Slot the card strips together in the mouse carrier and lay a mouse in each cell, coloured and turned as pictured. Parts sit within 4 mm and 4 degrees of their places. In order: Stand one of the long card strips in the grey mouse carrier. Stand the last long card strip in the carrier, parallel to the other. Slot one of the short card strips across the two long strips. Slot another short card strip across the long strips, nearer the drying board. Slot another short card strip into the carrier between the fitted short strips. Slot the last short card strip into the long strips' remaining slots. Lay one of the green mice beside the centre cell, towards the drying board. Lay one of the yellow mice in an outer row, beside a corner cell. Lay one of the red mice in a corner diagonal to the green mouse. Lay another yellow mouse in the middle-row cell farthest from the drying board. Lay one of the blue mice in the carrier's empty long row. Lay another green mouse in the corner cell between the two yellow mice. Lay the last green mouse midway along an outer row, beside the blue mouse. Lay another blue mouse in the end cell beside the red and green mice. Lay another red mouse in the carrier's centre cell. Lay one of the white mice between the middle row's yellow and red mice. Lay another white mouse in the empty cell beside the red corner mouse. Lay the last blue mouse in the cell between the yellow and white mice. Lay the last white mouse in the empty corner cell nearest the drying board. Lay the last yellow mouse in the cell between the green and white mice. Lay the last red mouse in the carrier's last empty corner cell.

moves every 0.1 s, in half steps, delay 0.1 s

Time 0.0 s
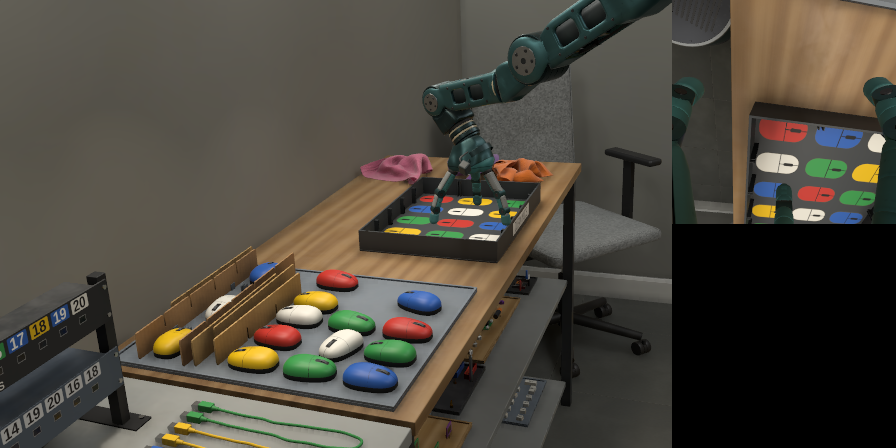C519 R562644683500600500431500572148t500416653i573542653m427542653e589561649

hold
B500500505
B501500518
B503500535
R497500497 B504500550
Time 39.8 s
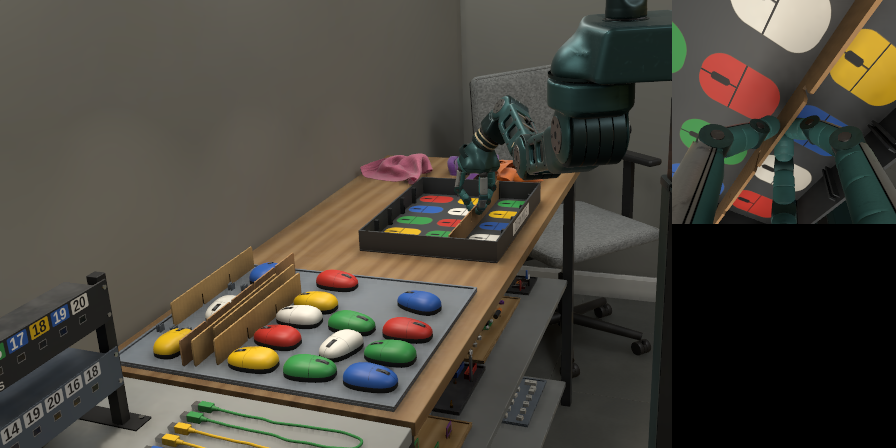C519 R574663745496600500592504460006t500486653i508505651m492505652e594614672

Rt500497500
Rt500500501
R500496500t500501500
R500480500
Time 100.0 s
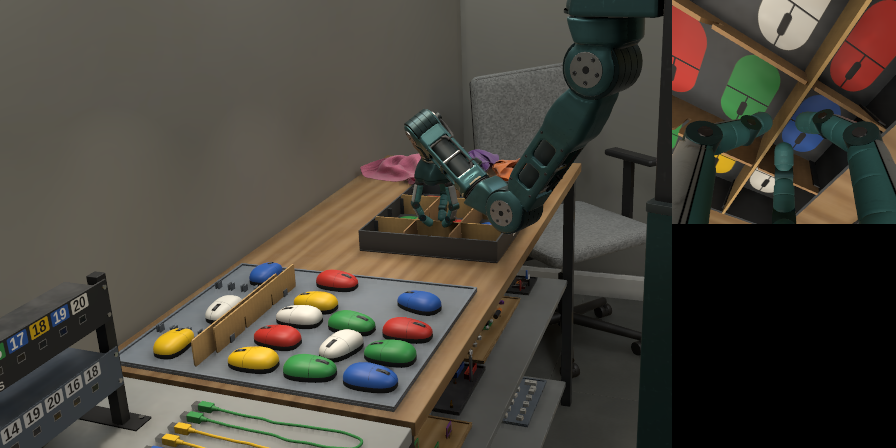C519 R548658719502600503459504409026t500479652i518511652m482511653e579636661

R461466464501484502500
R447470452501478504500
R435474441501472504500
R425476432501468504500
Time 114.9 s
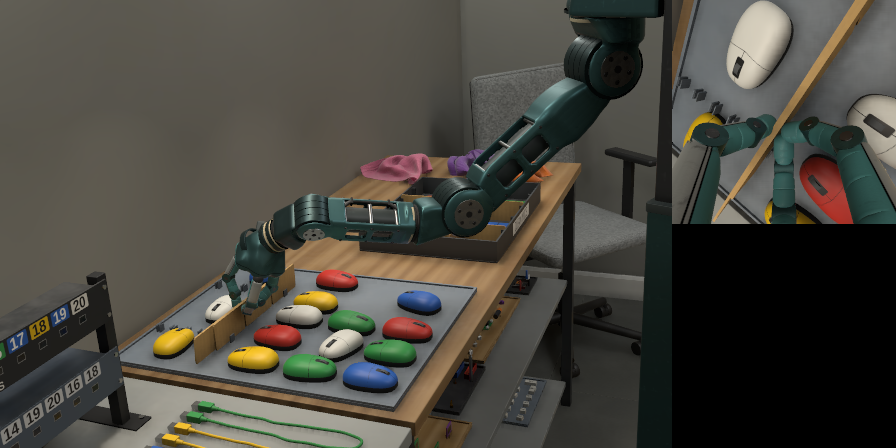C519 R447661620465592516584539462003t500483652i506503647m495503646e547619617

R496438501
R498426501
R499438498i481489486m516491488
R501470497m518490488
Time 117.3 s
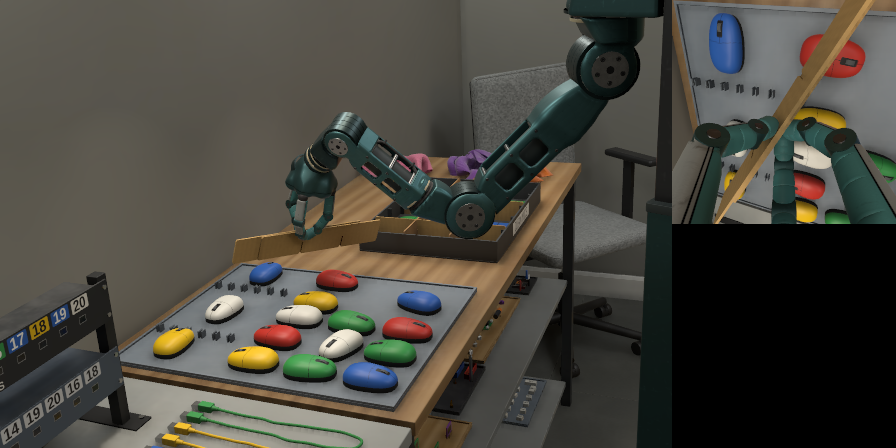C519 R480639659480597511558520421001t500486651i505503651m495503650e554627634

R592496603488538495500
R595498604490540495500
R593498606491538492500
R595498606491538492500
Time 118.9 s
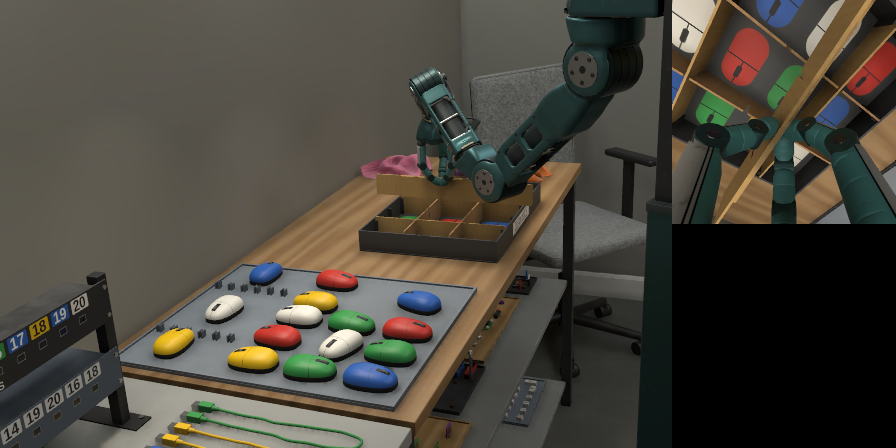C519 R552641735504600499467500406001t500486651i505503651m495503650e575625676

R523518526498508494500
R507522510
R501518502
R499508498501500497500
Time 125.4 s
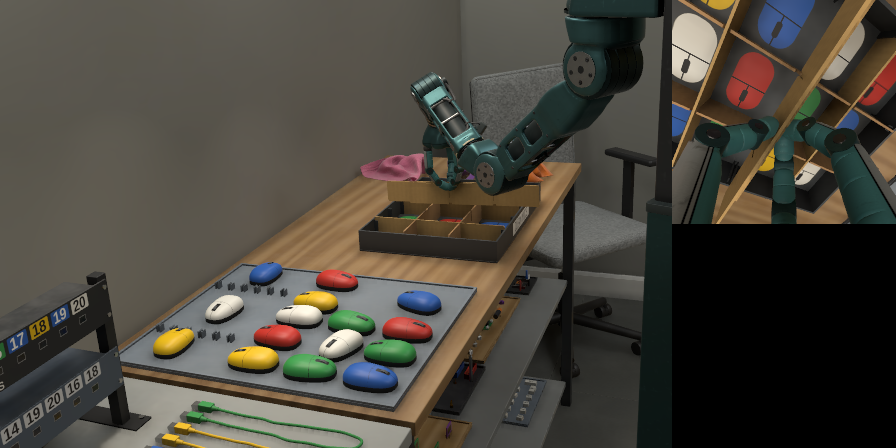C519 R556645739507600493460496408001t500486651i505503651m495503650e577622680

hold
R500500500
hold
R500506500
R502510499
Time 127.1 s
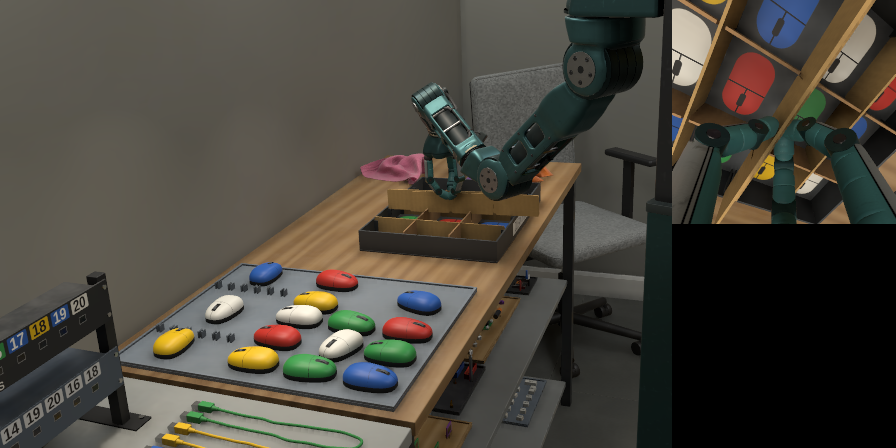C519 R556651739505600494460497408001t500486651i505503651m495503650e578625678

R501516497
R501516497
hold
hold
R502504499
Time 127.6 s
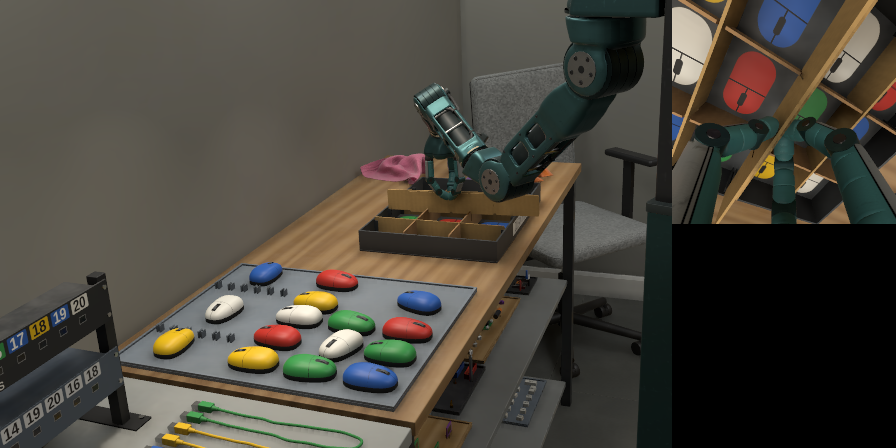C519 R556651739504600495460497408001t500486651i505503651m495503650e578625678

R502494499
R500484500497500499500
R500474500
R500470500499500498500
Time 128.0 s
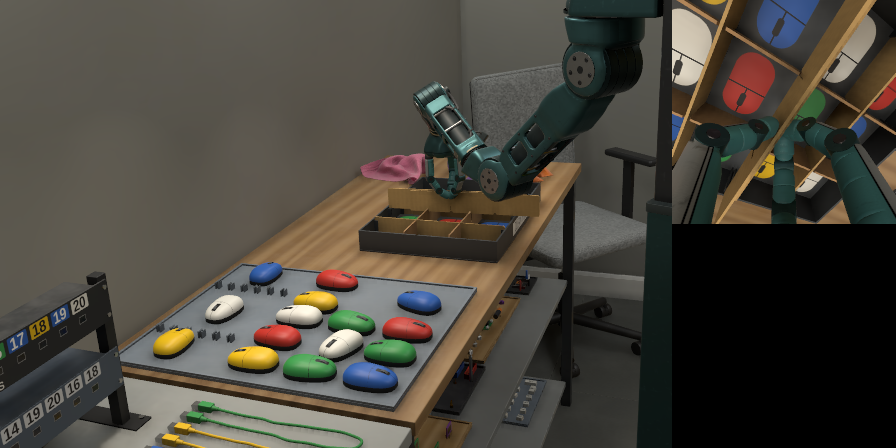C519 R556650739505600494460496408001t500486651i505503651m495503650e578625679

R500474500
R498486501
hold
hold
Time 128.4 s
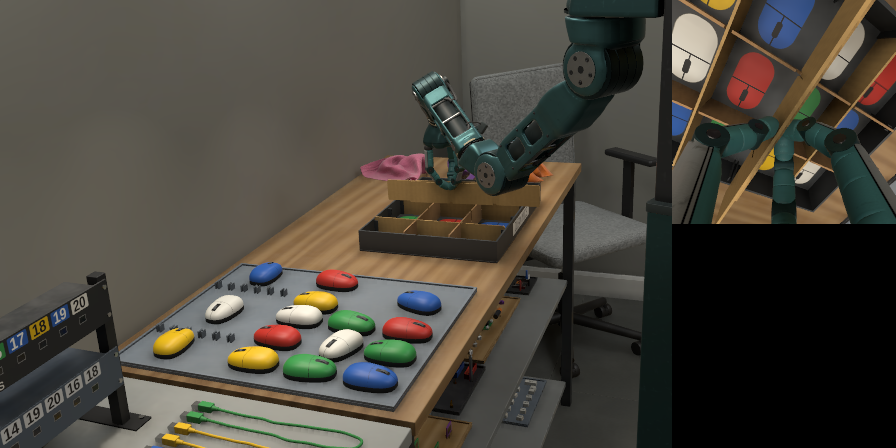C519 R556645739506600493460496408001t500486651i505503651m495503650e577622680

hold
R502504499
R503512501499500498500
R503514501
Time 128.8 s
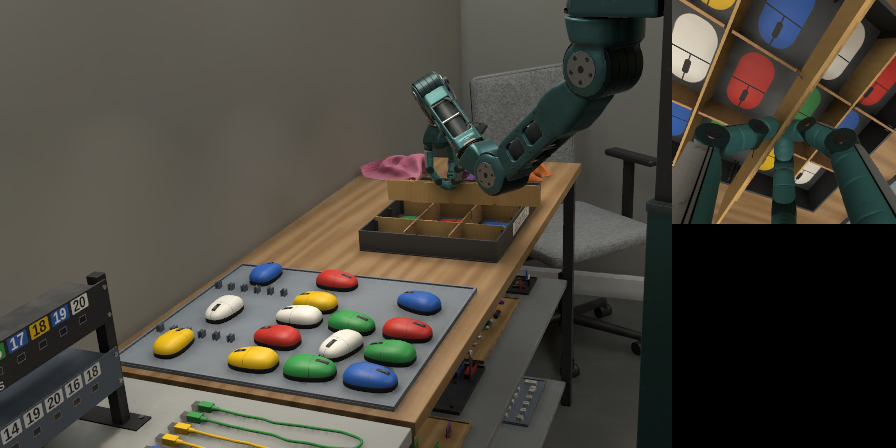C519 R556646739506600493460496408001t500486651i505503651m495503650e577622680

R500512500
R500512500
R500512500
R498508501
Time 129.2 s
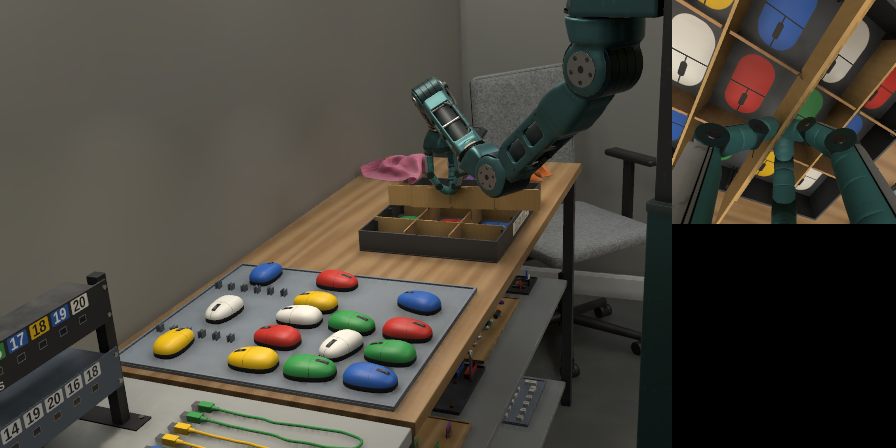C519 R557649739507600493460496408001t500486651i505503651m495503650e577623680

R498506501
R498506501
R500506500
R502508499501500502500
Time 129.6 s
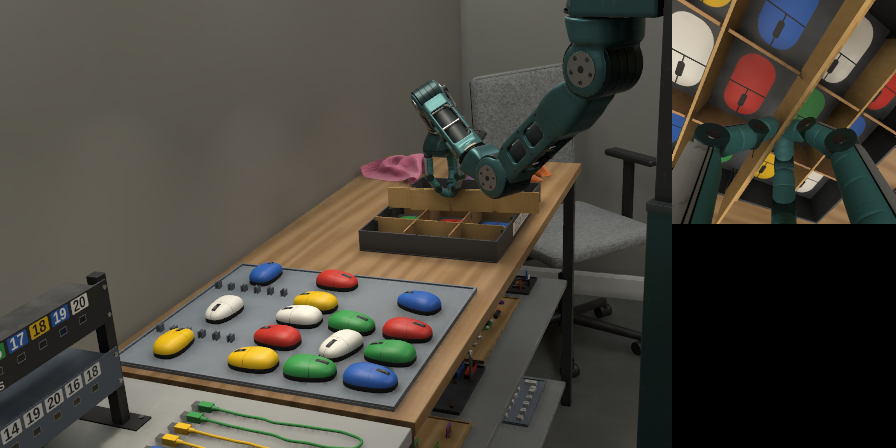C519 R556650739506600493460496408001t500486651i505503651m495503650e577624679

R502510499
R502514499501500504500
R501518497
R501518497
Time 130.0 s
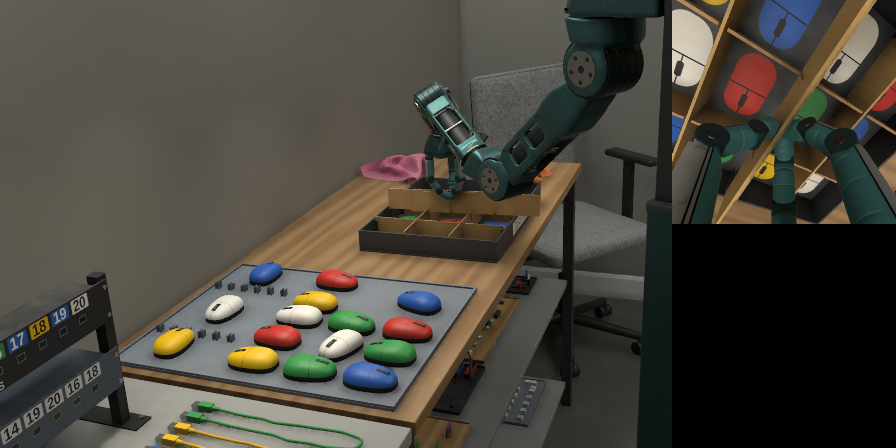C519 R557652739504600494460496408001t500486651i505503651m495503650e578625679

hold
Rt500518490
hold
R502516499
R501526497
R501536497
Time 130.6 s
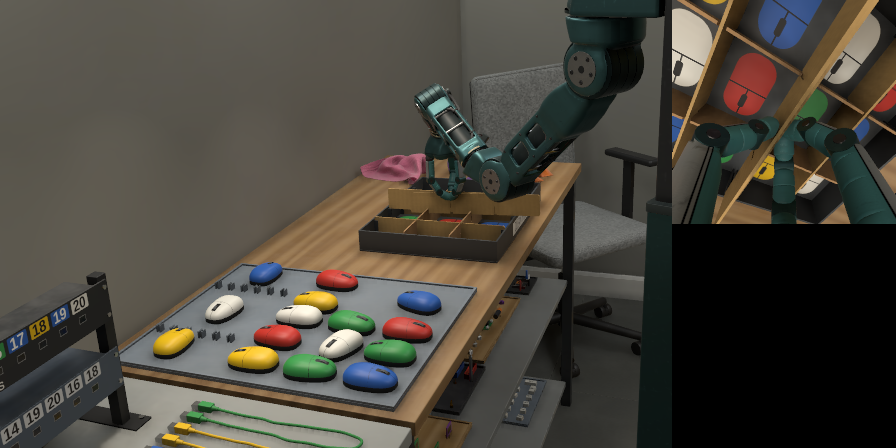C519 R557652739504600495460497408000t500486651i505503651m495503650e579625678

R499540498
R500536500
R501540497
R501542497
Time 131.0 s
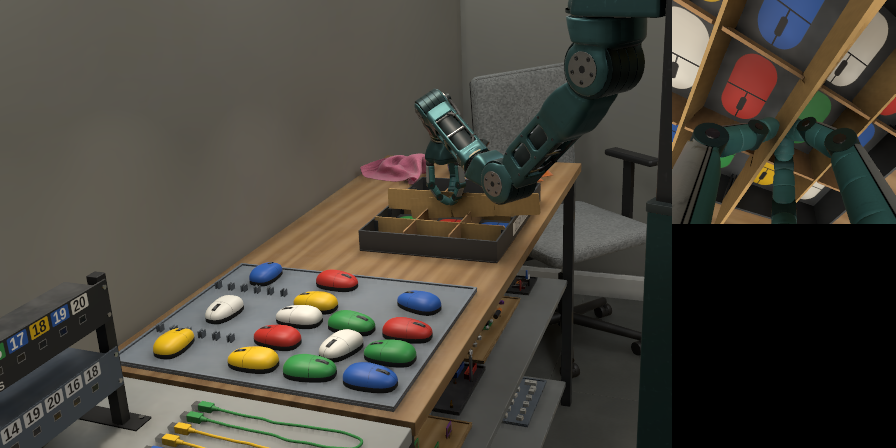C519 R557655739504600496460497408000t500487650i505503651m495503650e579626677

R499538498
R500524500
hold
hold
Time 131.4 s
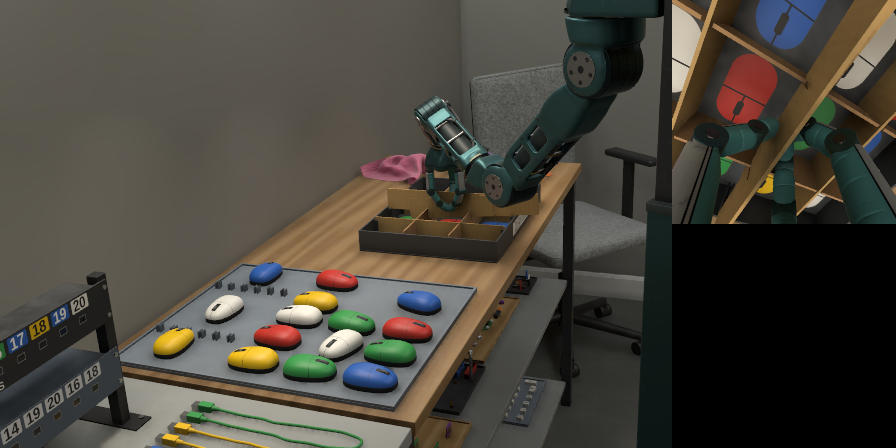C519 R556659739504600495460497408000t500486650i505503651m495503650e580628676

hold
hold
hold
hold
R501512497
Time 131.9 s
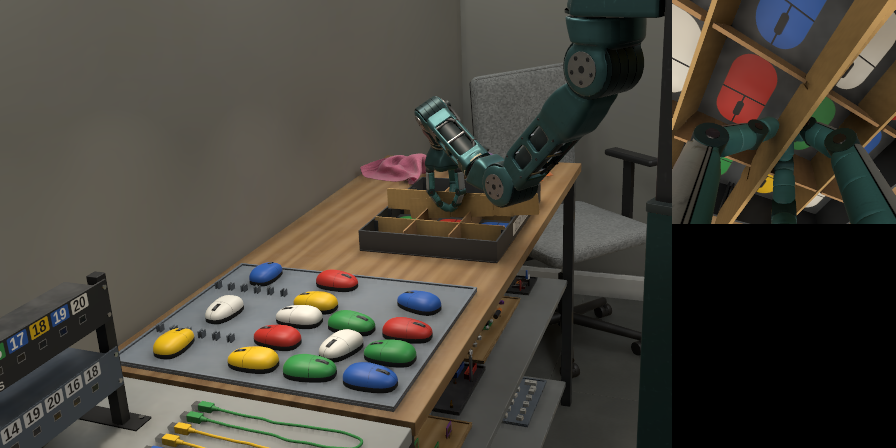C519 R556659739504600495460497408000t500486650i505503651m495503650e580628676

R502508499
R500502500
R500496500
R500490500
R500482500
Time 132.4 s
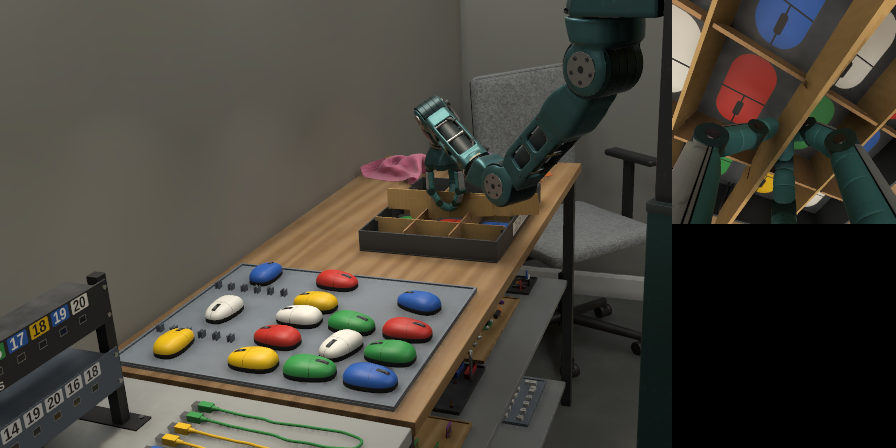C519 R556658739504600494460496408001t500486651i505503651m495503650e580627677

R500476500
R500472500
R500470500
R500470500
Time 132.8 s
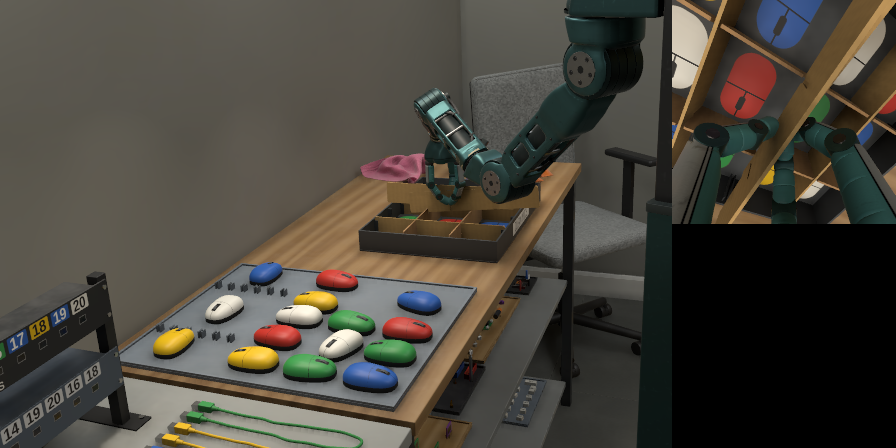C519 R556654739504600494460496408001t500486651i505503651m495503650e579626678

R500474500
R500480500
R500490500
hold
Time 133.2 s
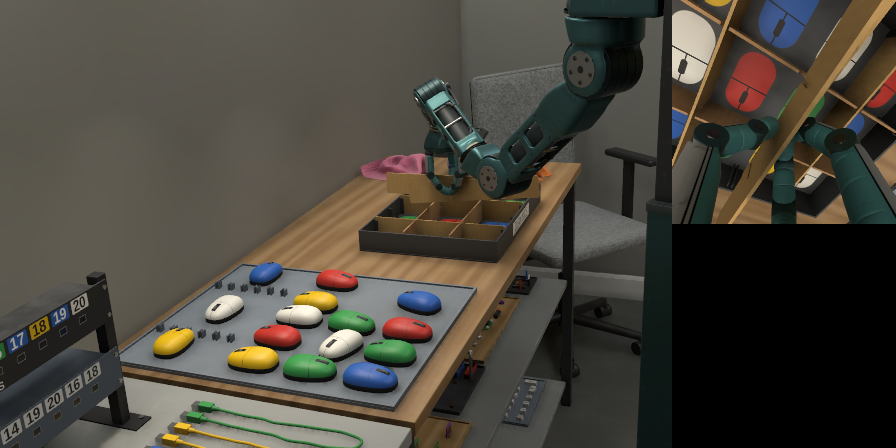C519 R556648739504600494460496408001t500486651i505503651m495503650e578624679

hold
R500496500
R500486500e500486500
R500470500e502470499
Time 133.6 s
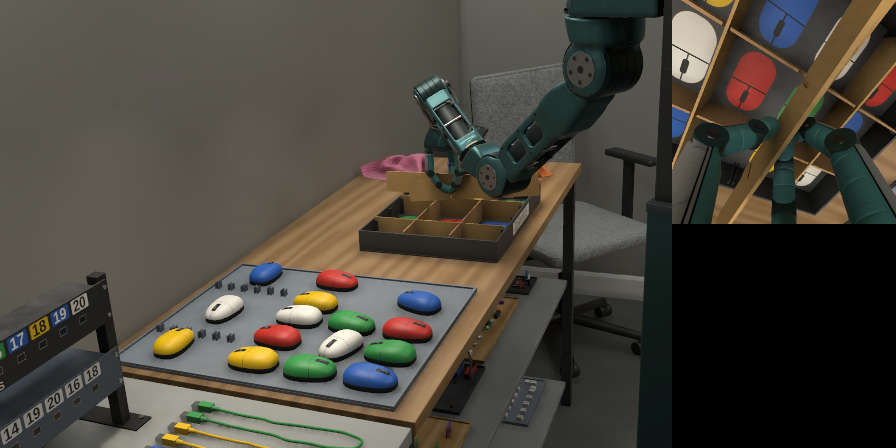C519 R556646739504600494460496408001t500486651i505503651m495503650e578622680

R500456500e500458500
R502448499e499454503
R500452500e501456502
R500458500e500458500
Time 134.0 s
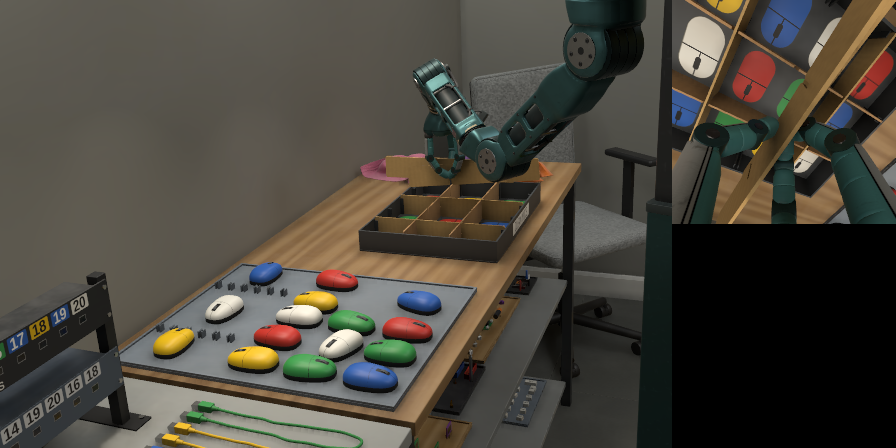C519 R557637739504600494460496408001t500486651i505503651m495503650e577615680

R500460500e500460500
R500462500e500462500
R500462500e500462500
R500462500e500462500
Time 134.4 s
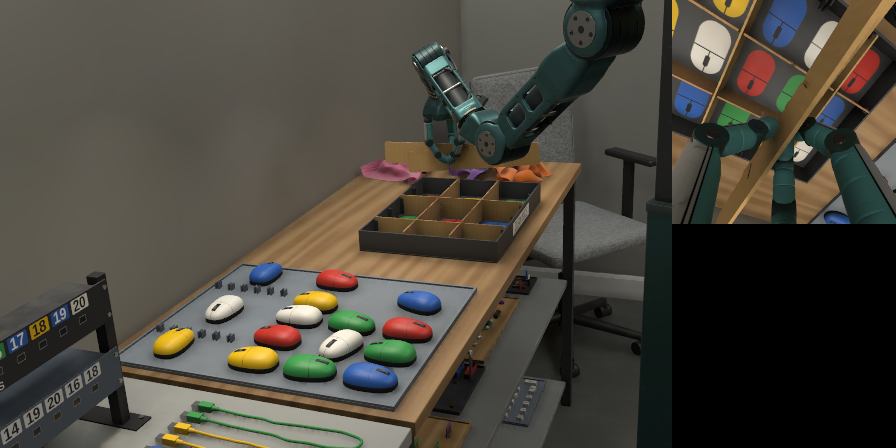C519 R556628739504600494460496408001t500486651i505503651m495503650e577606680

R500468500e501464497
R500480500e503472495
hold
hold
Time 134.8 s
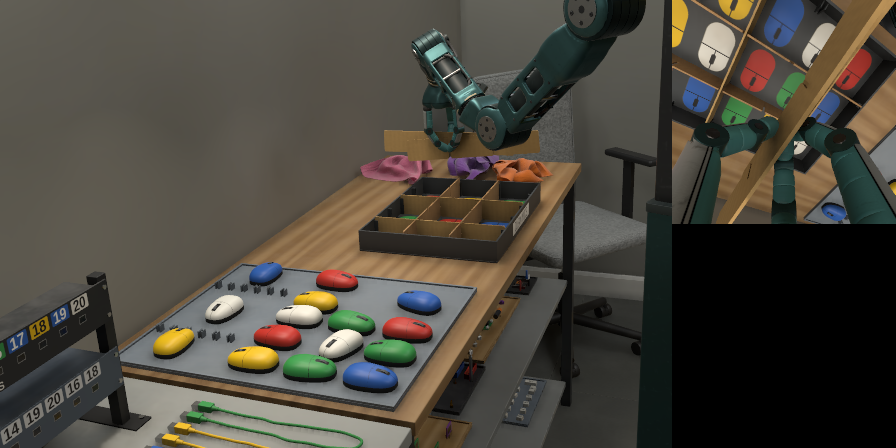C519 R556622740504600494460496408001t500486651i505503651m495503650e578599680

hold
hold
hold
R489500487
R478504471500498500500
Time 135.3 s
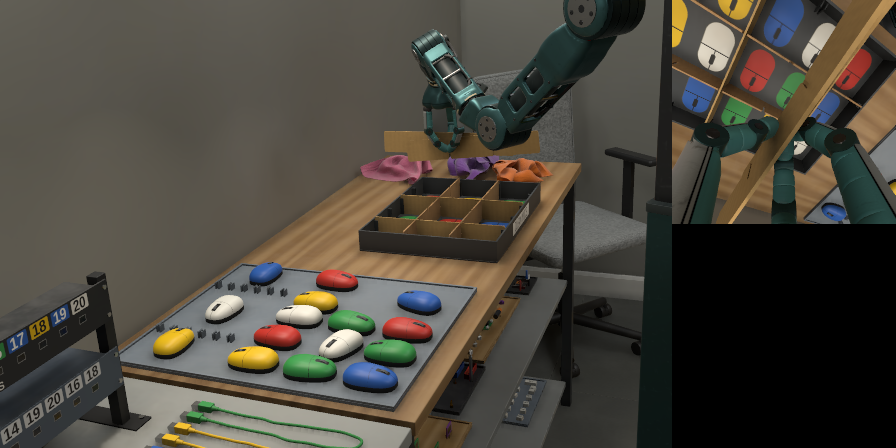C519 R556623740504600494460496408001t500486651i505503651m495503650e578599680

R469508457500494500500
R463510449500492500500
R456514441500492500500
R451516434500492500500
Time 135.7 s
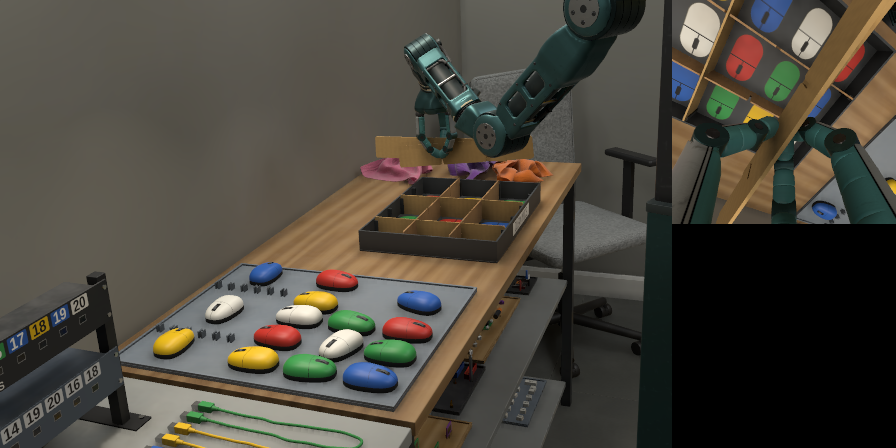C519 R549625730505600494464496407001t500486651i505503651m495503650e575602672

R447518427502492499500
R444518424502492499500
R443520420501494502500
R444522417503494501500
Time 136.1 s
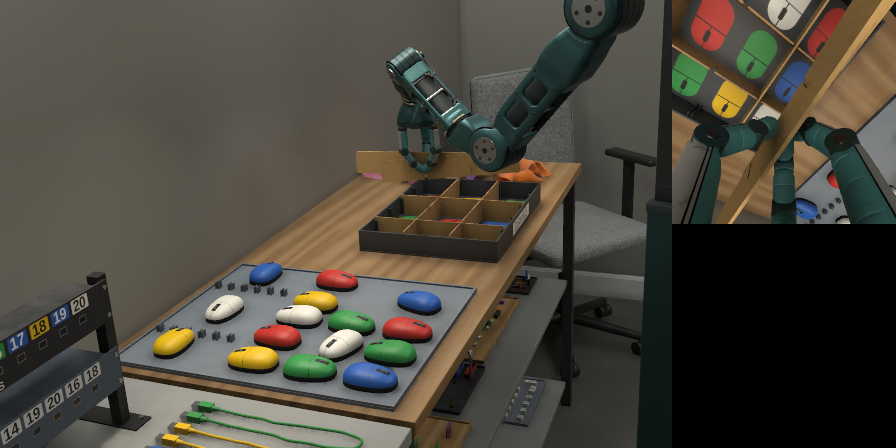C519 R539628716505600496469497405001t500486651i505503651m495503650e572606664

R446526417503496501500
R446528419
R449530422501502502500
R455534426503504501500
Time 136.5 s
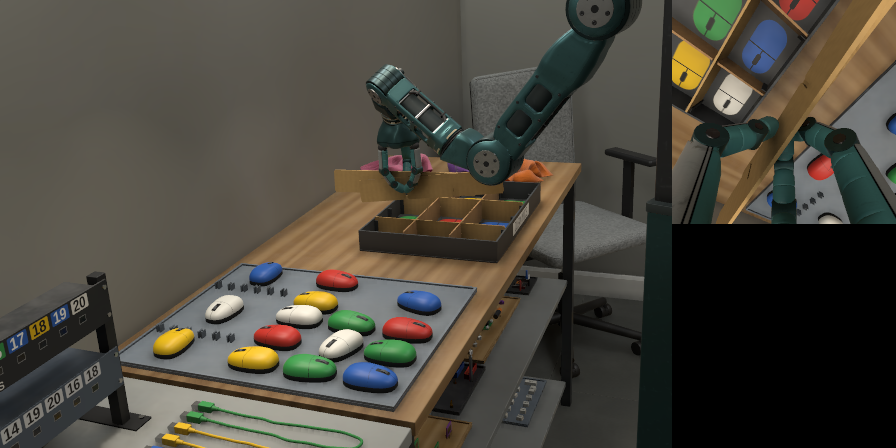C519 R526634698504600498472499404001t500486651i505503651m495503650e569608653

R461536433500508500500
R466540440497512499500
R473544450495516497500
R481550462494516496500
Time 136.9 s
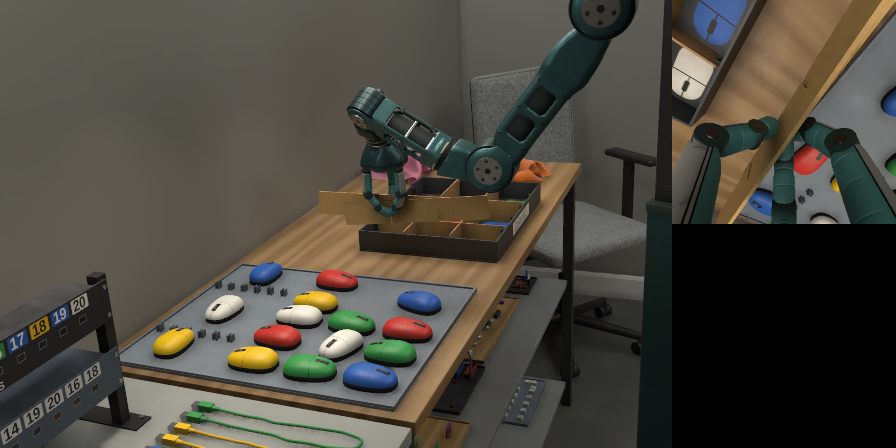C519 R517643681505600498465500406001t500486651i505503651m495503650e565609645

R491560478495512497500
R498568492498504501500
R502564499
R500554500
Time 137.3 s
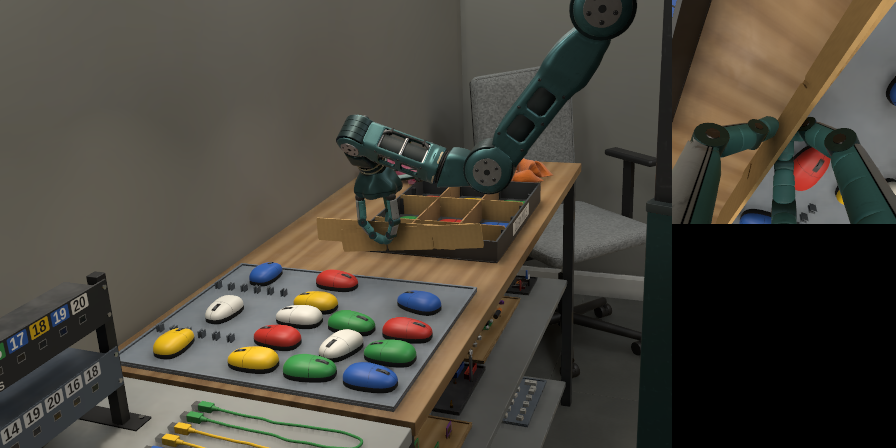C519 R515655677506600495459498409001t500486651i505503651m495503650e566609644

R500542500
R500530500
R500516500
hold
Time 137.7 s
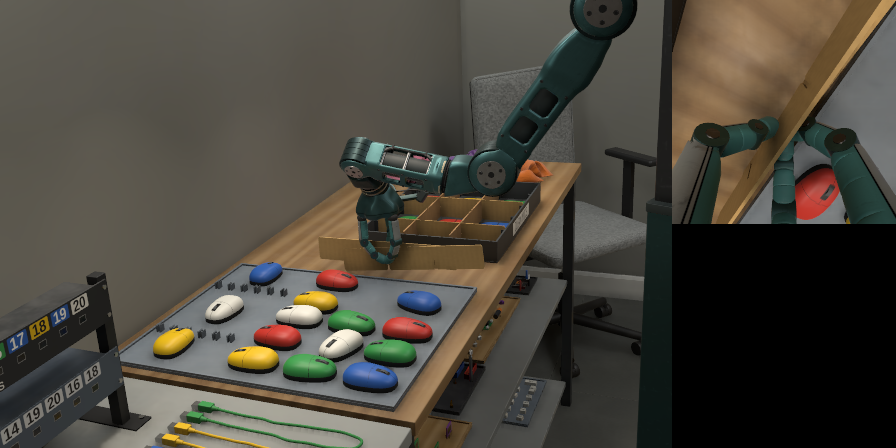C519 R515665677506600495459498409001t500486651i505503651m495503650e567610643

hold
hold
R501504502t500514493i481489487m518490488
R501508502t500511495i485491490m514492491
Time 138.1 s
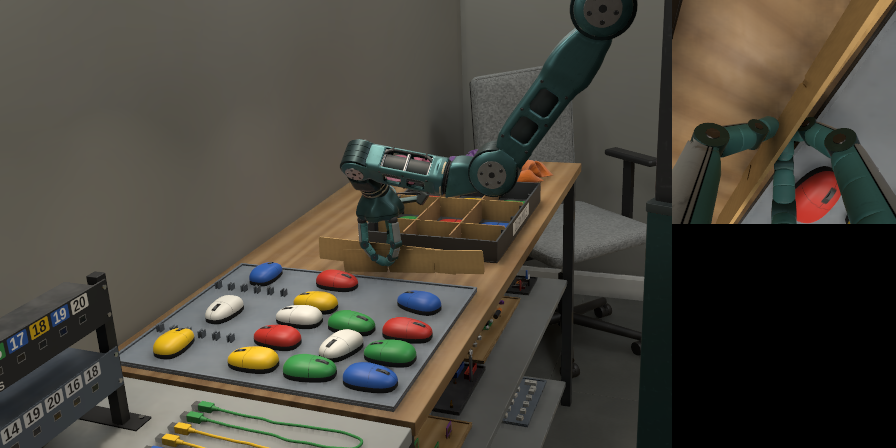C519 R515665677506600495459498409001t500486651i505503651m495503650e567610643

R501510502t500509496i488493492m511494493
R500510500t500507497i490494494m509495495
R500510500t500506498i491495495m508496496
R500512500t500505498i493496496m506496497
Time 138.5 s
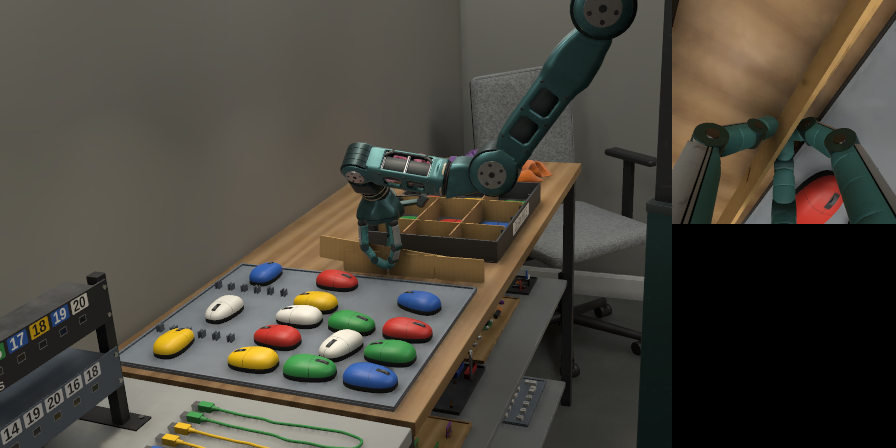C519 R515667677505600495459498409002t500485652i506503652m495503651e567610643

R500512500m506497497
R500510500t500505498i494496496m505497497
R500508500
Rt500504498i494497496
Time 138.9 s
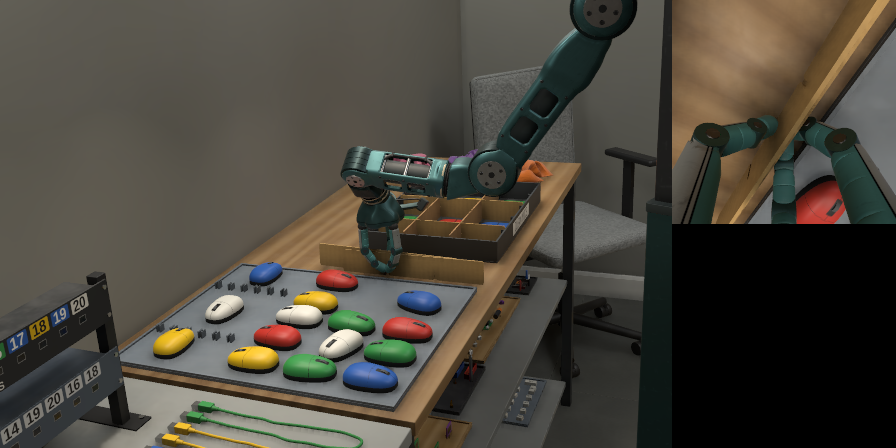C519 R515669677506600495459498409003t500485652i506504652m494503651e567610643

Ri495497497m504497498
Rm504498498
Ri495497497
Ri496497497m503498498
hold
hold
hold
hold
Ri496498498
hold
Rm502499499
hold
Ri497498498
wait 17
Ri497499498
hold
hold
Rm501499499
hold
hold
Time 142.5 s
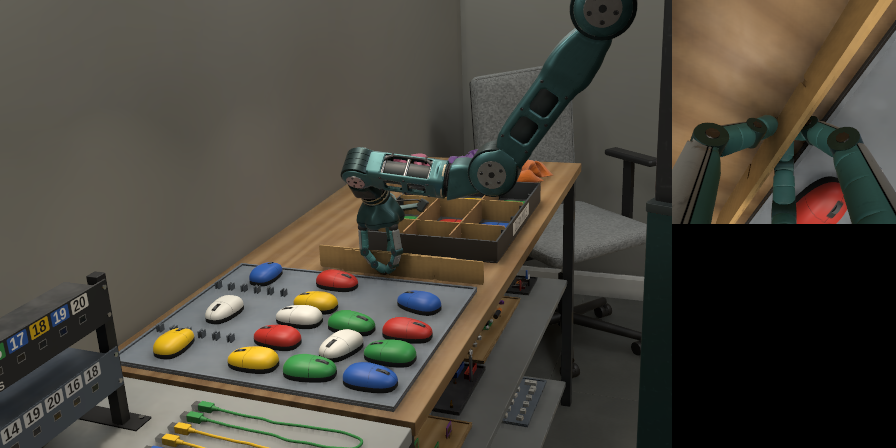C519 R515669677506600495459498409004t500485652i507504651m493504651e567610643

Rt500503499i499500499m500500499
Rt500501500i502501500m498501500
Rt500499500i503502500m497502500
Rt500498499i504502500m496502500
Rt500498499
Rt500497500i503502501m497502501
Rt500495501i507504501m493504501
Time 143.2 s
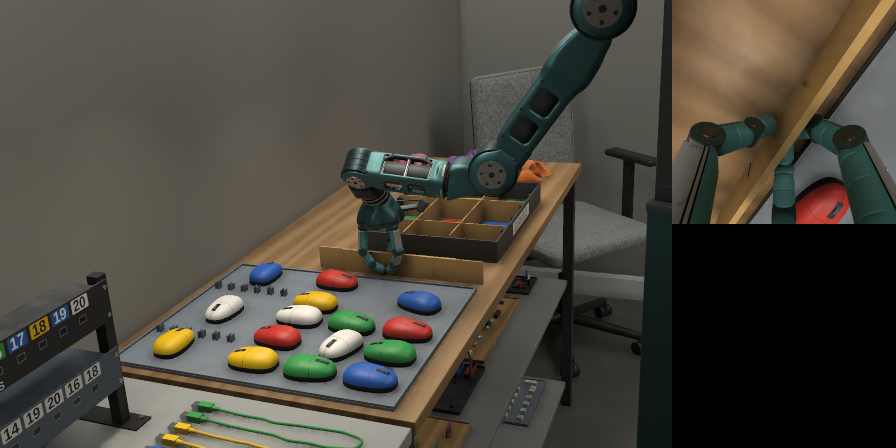C519 R515669677506600495459498409012t500482651i511506651m490506650e567610643

Rt500496501i507504501m493504502
Rt500499500
Rm497502501
R500498500t500501500
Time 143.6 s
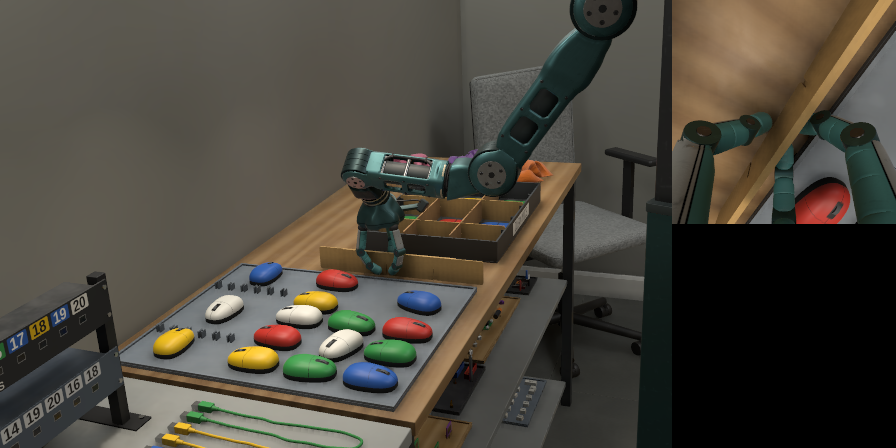C519 R515669677506600495459498409024t500479652i517510652m483510652e567610643

R500494500
R498490501
R492484502
R482482508
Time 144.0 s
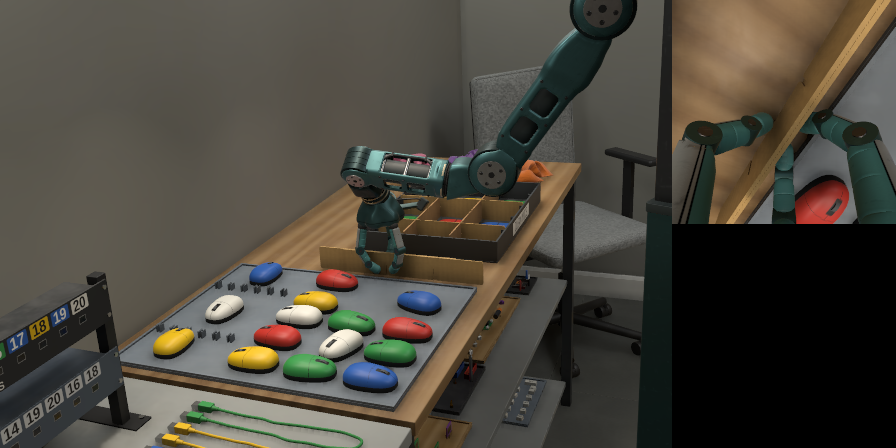C519 R515668677506600495459498409025t500479652i518510652m482510652e567610643

R463486516504500505500
R449492523508500512500
R443496525509500516500
R443496525507500515500
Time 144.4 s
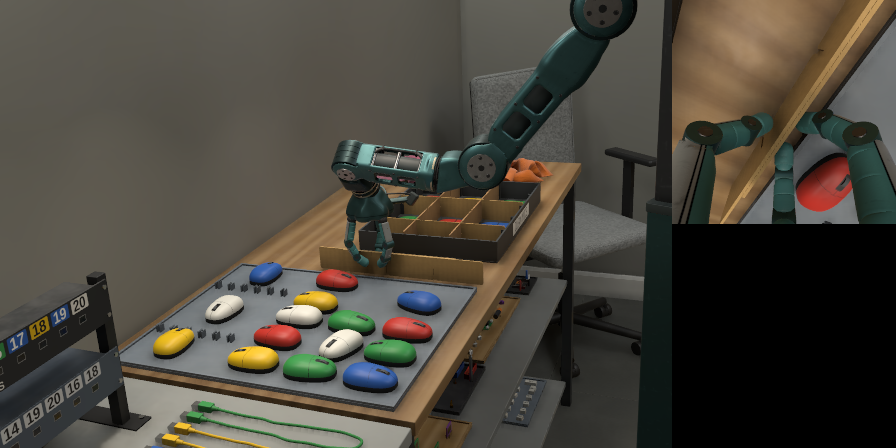C519 R508665681502600498459499409025t500480652i518510652m482510652e562607645

R443494527507500515500
R442494527509500516500
R441496525509502516500
R445496524507502515500
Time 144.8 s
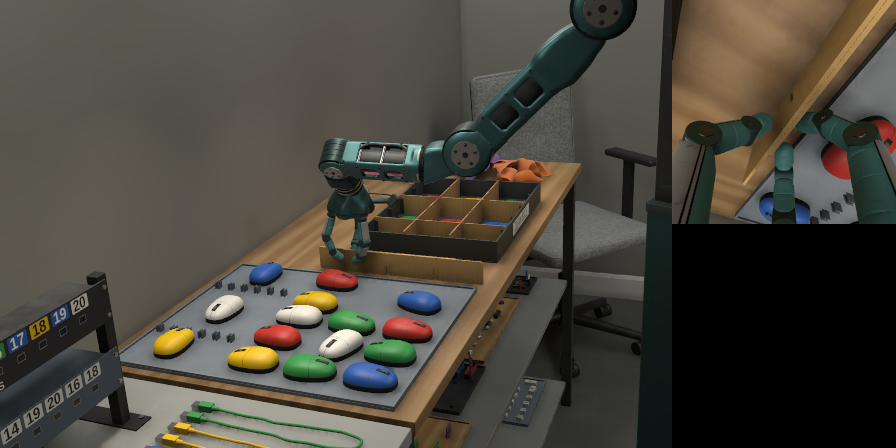C519 R493664687489599505459500409025t500480652i518510652m482510652e553598648

R459496522505500509500
R475498519
hold
hold
